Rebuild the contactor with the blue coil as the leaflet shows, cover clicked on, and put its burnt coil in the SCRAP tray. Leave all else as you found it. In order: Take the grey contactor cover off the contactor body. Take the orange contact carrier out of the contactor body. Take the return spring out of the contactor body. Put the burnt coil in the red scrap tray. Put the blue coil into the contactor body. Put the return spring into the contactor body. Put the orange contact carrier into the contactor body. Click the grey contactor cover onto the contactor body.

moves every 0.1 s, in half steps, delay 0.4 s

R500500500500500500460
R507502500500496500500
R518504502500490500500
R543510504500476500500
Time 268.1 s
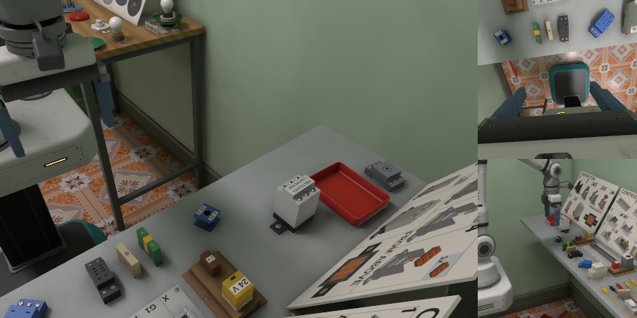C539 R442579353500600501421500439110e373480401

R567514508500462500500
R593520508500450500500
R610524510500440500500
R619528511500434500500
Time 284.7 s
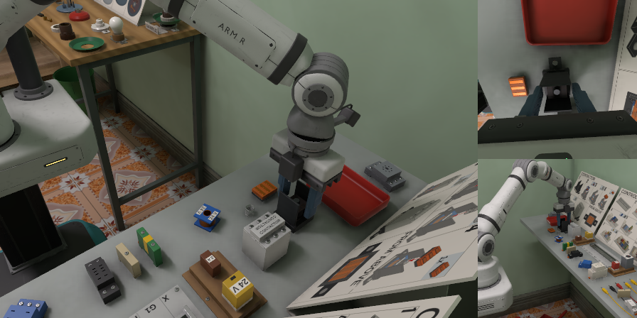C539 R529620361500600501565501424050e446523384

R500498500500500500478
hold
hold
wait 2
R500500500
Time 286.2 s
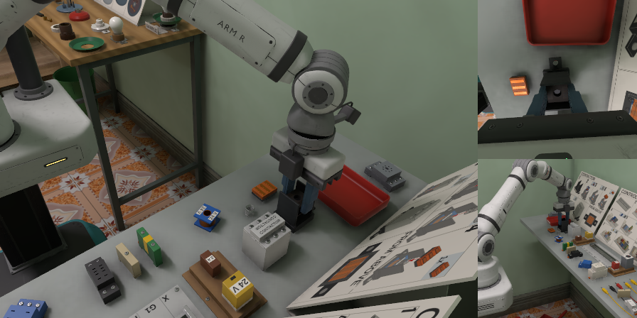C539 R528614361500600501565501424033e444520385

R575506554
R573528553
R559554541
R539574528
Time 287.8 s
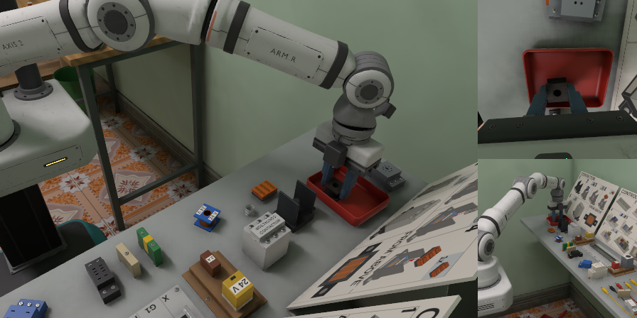C539 R550624376500600501565501424033e460546391

R498496499
R498486499500498500500
R496470499500496500500
R489444498498494499500
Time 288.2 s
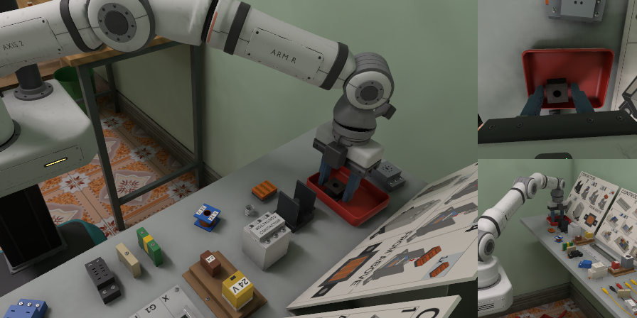C539 R550624376500600501565501424046e460547391

R476426494498490499503
R448430485500486500500
R421448475502486501500
R404472468500486500500
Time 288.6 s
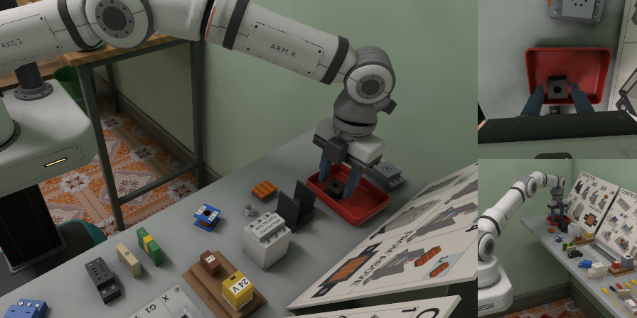C539 R549621376500600501567501425046e459545391

R397490468500486500500
R394500469500488500500
R395500467501488503500
R395500467499488502500
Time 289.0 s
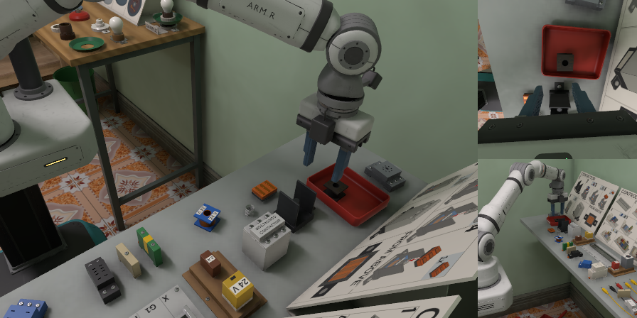C539 R538608372500600501573501432049e451528391

R395502467499488502500
R393502466500488500500
R399508467502486501500
R413526472501486503500
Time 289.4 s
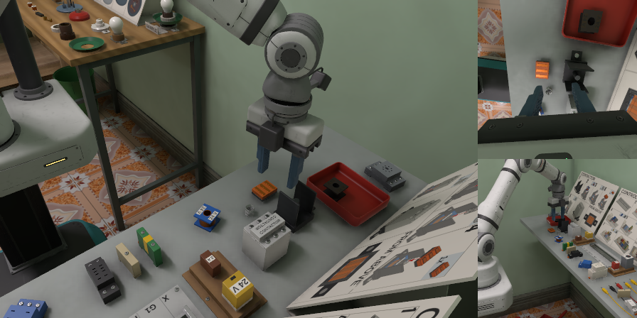C539 R517608366500600501579500439049e436510388

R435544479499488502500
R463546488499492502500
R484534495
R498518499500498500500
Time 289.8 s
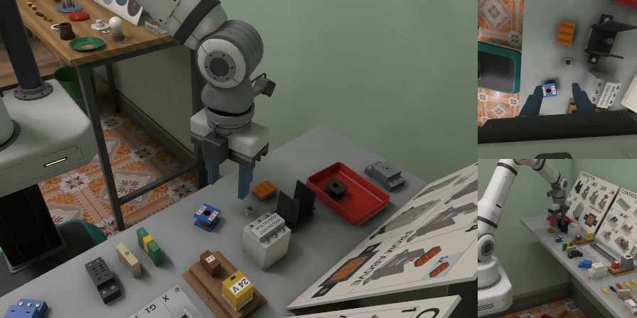C539 R496609359501600501584500446049e423500386

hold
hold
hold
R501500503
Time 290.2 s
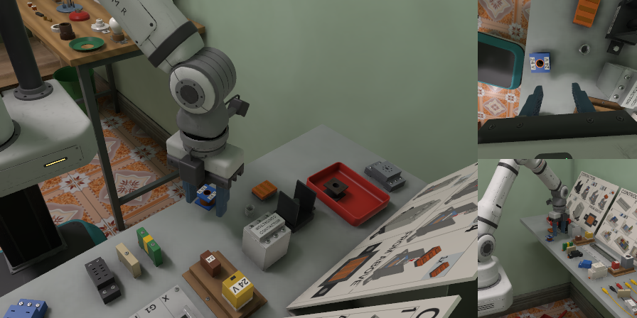C539 R489617357500600501587501450049e421499384

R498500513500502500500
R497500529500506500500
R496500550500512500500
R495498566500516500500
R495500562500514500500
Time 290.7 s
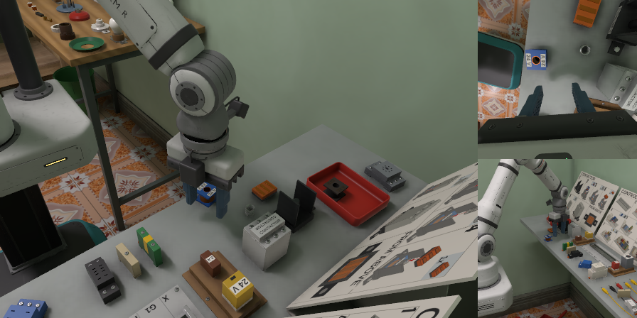C539 R490617357500600501587500450049e422499384

R498500544500510500500
R498500521
hold
hold
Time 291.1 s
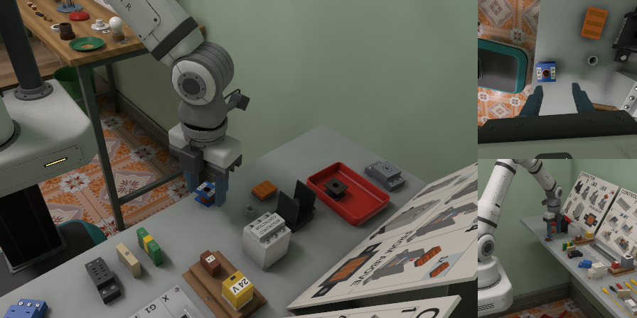C539 R489617366500600501583500444049e421498388

hold
R500514500
R502526501
R502534501
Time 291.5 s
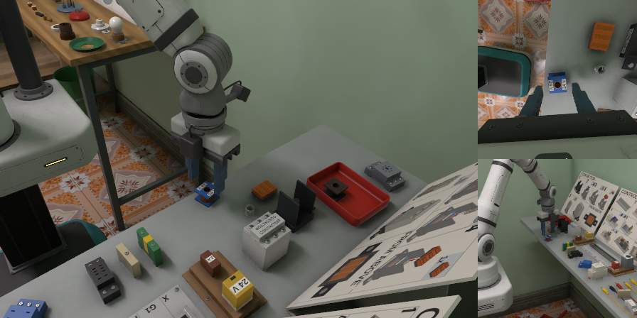C539 R489617372500600501580500441049e420497391

R502532501500500500478
R500522500
hold
hold
